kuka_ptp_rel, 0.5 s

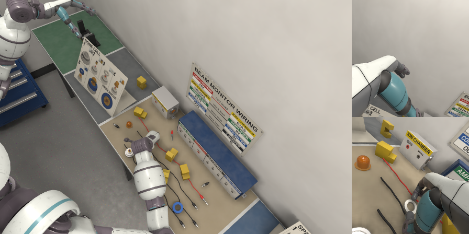R joints 35 43 -44 114 22 -75 49, 620 -185 882, -1 0 -100, 100 1 -1, 19, tips 24 30 134, 25 84 135, 9 54 88. L joints 70 43 -15 105 64 -83 66, 732 252 1475, 27 -73 -63, -96 -28 -10, 119, tips 21 14 152, 30 -130 154, 6 -130 154. Torso joints 559. Camera 116 -538 2293, 46 21 -86, 53 -85 8

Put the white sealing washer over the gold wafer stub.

R: PTP_REL {A1 2.13, A2 1.56, A3 0.19, A4 2.87, A5 3.54, A6 -1.61, A7 -1.69}
R: GRIP(3.1)
R: SET_thumb({thumb_x 0.5, thumb_y 2.5, thumb_z -0.8})
R: SET_index({index_x 0.8, index_y -2.4, index_z -1.0})
R: SET_middle({middle_x 0.0, middle_y 0.0, middle_z -5.6})
L: PTP_REL {A1 0.03, A2 0.02, A3 0.02, A4 0.07, A5 0.02, A6 -0.03, A7 0.04}
